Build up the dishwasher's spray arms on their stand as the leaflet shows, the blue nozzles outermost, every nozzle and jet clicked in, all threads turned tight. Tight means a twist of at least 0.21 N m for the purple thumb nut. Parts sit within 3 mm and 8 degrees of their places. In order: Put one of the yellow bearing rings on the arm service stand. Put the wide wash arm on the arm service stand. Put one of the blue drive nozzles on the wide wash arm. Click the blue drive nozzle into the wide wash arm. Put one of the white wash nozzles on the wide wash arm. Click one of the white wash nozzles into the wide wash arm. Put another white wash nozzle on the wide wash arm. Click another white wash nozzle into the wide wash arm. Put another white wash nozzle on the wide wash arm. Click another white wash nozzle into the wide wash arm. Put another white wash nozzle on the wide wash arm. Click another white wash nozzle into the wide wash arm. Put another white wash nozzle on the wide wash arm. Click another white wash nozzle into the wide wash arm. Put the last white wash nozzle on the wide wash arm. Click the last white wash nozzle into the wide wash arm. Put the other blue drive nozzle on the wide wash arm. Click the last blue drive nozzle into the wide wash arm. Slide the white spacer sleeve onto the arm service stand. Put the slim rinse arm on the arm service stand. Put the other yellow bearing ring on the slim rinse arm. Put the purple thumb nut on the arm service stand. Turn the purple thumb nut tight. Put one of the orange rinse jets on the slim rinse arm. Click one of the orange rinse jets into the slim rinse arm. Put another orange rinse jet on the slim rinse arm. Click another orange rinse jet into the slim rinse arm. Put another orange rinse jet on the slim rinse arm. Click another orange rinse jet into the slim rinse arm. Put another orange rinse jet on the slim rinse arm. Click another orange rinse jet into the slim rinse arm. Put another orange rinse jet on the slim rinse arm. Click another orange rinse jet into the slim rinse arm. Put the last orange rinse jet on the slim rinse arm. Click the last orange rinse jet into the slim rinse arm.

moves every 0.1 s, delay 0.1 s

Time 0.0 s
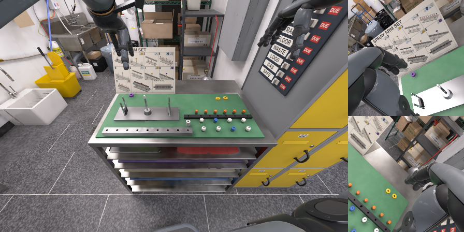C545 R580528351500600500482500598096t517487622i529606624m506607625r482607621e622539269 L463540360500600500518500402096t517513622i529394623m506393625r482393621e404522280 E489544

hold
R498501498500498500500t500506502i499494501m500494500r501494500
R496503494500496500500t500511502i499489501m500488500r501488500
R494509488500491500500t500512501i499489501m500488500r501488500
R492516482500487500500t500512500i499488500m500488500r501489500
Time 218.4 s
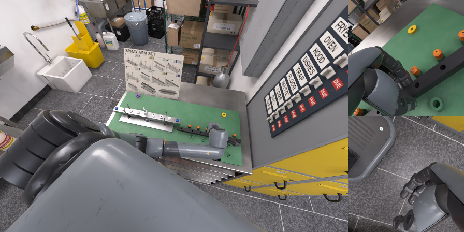C558 R570729179460562433532578554031t517523624i526571625m506571624r485571621e541609165 L560671326500600500477500403017t516471623i525438625m506438624r486458556e464617289 E531557

L500485500
L500489500e500499504
hold
hold
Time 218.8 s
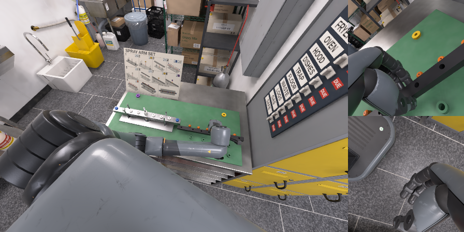C558 R570729179460562433532578554031t517523624i526571625m506571624r485571621e541609165 L560666326500600500477500403017t516471623i525438625m506438624r486458556e464616290 E531557

L500499499
L500495494501499501500
L500491490501499502500
L498484490501499502500
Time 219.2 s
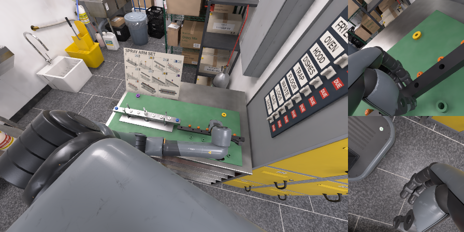C558 R570729179460562433532578554031t517523624i526571625m506571624r485571621e541609165 L560664323499600500478500402017t516471623i525439625m506438624r487458556e464617289 E531557

L494476492501499502500
L487467498501499502500
L481461504501500502500e489498506
L474460509500500502500t504480494r500499500e484497509
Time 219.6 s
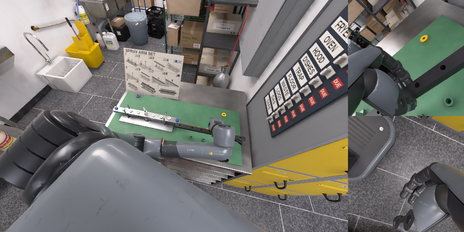C558 R570729179460562433532578554031t517523624i526571625m506571624r485571621e541609166 L555651323497600502479501402017t516471623i525439625m506438624r487458556e461617290 E531557

L467462513500499502500e479498508
L460471516e471498505
L455481519500500502500e463496503
L452489521e458493500
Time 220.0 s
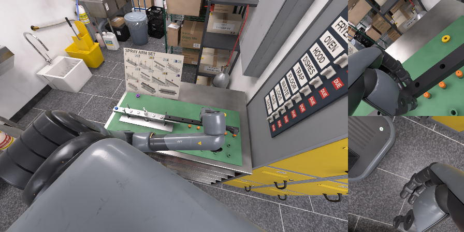C558 R570729179460562433532578554031t517523624i526571625m506571624r485571621e541609165 L538638329495600502479501402017t517471623i525438625m506438624r486457556e449615292 E531557

L451492522e456491498
L451494522e456490496
L451494522e456487493
L451494521e457484491
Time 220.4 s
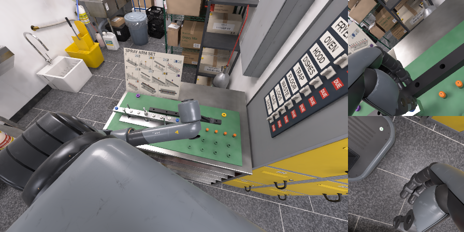C558 R570729179460562433532578554031t517523624i526571625m506571624r485571621e541609165 L517636339495600502479501402017t517471623i525438625m506438624r486457556e430611290 E531557

L451495520e458482489
L451496519
L450497518
L448499516
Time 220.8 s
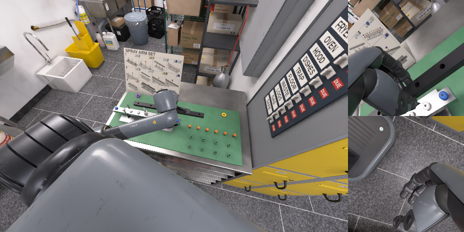C558 R570729179460562433532578554031t517523624i526571625m506571624r485571621e541609165 L495634348495600502479501402017t517471623i525438625m506438624r486457556e412602284 E531557

L448500514
L449501513
L450501512e473474476
L455502510
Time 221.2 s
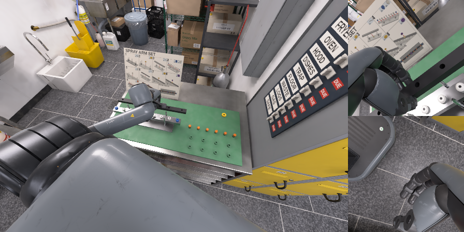C558 R570729179460562433532578554031t517523624i526571625m506571624r485571621e541609165 L473635354495600502480501402017t517471623i525438625m506438624r486457556e399592273 E531557

L462501509
L473501507
L483501504
L491500502
